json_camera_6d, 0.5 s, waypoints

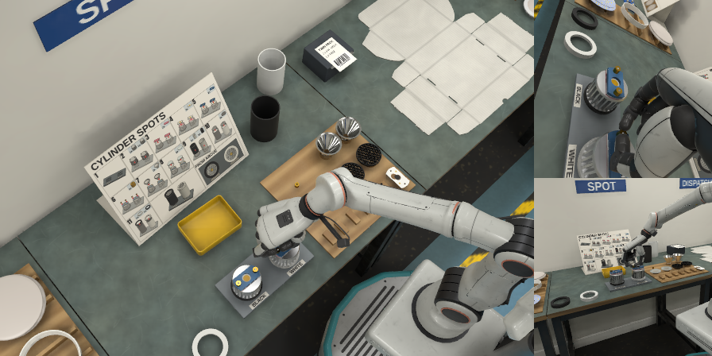R 27 189 1564, -5 44 90, -96 24 -17, 0, tips 24 52 154, 27 80 156, 9 61 96, -14 57 86, -30 57 77. Base. Camera 1566, 4 -45 -89
{"arm": {"position": [0.027, 0.189, 1.564], "rotation": [0.289, 0.864, -0.413, -0.956, 0.240, -0.168], "gripper": 0.000, "thumb": [0.024, 0.052, 0.154], "index": [0.027, 0.080, 0.156], "middle": [0.009, 0.061, 0.096], "ring": [-0.014, 0.057, 0.086], "little": [-0.030, 0.057, 0.077]}, "base": [0.000, 0.000, 0.000]}

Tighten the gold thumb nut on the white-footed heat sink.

{"arm": {"position": [0.028, 0.189, 1.564], "rotation": [0.066, 0.896, -0.439, -0.997, 0.041, -0.067], "gripper": 0.000, "thumb": [0.026, 0.065, 0.148], "index": [0.029, 0.067, 0.149], "middle": [0.009, 0.062, 0.091], "ring": [-0.014, 0.058, 0.081], "little": [-0.030, 0.059, 0.072]}, "base": [0.000, 0.000, 0.000]}
